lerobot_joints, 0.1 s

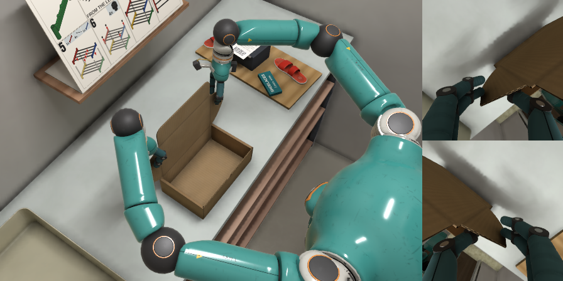R joints 113 58 -68 78 -77 93 -82, 589 -161 196, 2 15 -99, 62 -77 -11, 27, tips 0 -23 145, 12 22 147, -12 21 147. L joints 111 55 -64 71 -81 98 -89, 603 163 195, 0 -14 -99, -67 -73 10, 27, tips 0 23 146, 12 -21 147, -12 -22 147. Torso joints 408. Base. Camera 121 565 1195, 32 -47 -82, -83 -56 0
{"right_j1.pos": 112.8, "right_j2.pos": 58.5, "right_j3.pos": -68.2, "right_j4.pos": 77.9, "right_j5.pos": -77.4, "right_j6.pos": 93.3, "right_j7.pos": -82.1, "right_grip.pos": 21, "right_thumb_x.pos": 0.0, "right_thumb_y.pos": -22.6, "right_thumb_z.pos": 145.2, "right_index_x.pos": 11.5, "right_index_y.pos": 21.6, "right_index_z.pos": 147.0, "right_middle_x.pos": -11.5, "right_middle_y.pos": 21.1, "right_middle_z.pos": 147.1, "left_j1.pos": 111.3, "left_j2.pos": 54.6, "left_j3.pos": -64.3, "left_j4.pos": 71.3, "left_j5.pos": -80.9, "left_j6.pos": 97.6, "left_j7.pos": -88.9, "left_grip.pos": 21, "left_thumb_x.pos": 0.0, "left_thumb_y.pos": 22.9, "left_thumb_z.pos": 145.7, "left_index_x.pos": 11.5, "left_index_y.pos": -21.1, "left_index_z.pos": 146.8, "left_middle_x.pos": -11.5, "left_middle_y.pos": -21.5, "left_middle_z.pos": 147.1, "t1.pos": 408.3, "forward.pos": 0.0, "left.pos": 0.0, "turn_left.pos": 0.0}

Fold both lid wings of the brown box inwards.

{"right_j1.pos": 112.8, "right_j2.pos": 59.5, "right_j3.pos": -68.5, "right_j4.pos": 80.3, "right_j5.pos": -77.7, "right_j6.pos": 92.3, "right_j7.pos": -71.4, "right_grip.pos": 21, "right_thumb_x.pos": 0.0, "right_thumb_y.pos": -22.5, "right_thumb_z.pos": 145.2, "right_index_x.pos": 11.5, "right_index_y.pos": 21.7, "right_index_z.pos": 147.0, "right_middle_x.pos": -11.5, "right_middle_y.pos": 20.7, "right_middle_z.pos": 147.0, "left_j1.pos": 111.1, "left_j2.pos": 55.5, "left_j3.pos": -64.4, "left_j4.pos": 73.4, "left_j5.pos": -81.0, "left_j6.pos": 96.8, "left_j7.pos": -78.3, "left_grip.pos": 22, "left_thumb_x.pos": 0.0, "left_thumb_y.pos": 23.1, "left_thumb_z.pos": 145.9, "left_index_x.pos": 11.5, "left_index_y.pos": -21.0, "left_index_z.pos": 146.9, "left_middle_x.pos": -11.5, "left_middle_y.pos": -21.9, "left_middle_z.pos": 147.1, "t1.pos": 408.3, "forward.pos": 0.0, "left.pos": 0.1, "turn_left.pos": 0.0}
